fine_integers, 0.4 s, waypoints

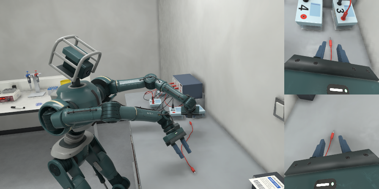R 642 -19 83, 62 -27 -74, -45 -89 -5, 45. L 578 415 81, -12 69 -71, 98 18 0, 36. Base. Camera 865 -985 765, -38 86 -34, 92 39 -6
64218,-1877,8329,27352,-6822,10782,4479,57754,41472,8098,-15842,-18972,-6493,3577,0,0,0

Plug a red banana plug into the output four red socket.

65216,-1979,5198,27072,-5861,11073,4479,57631,41972,5288,-15476,-19208,-6464,3578,2,3,0
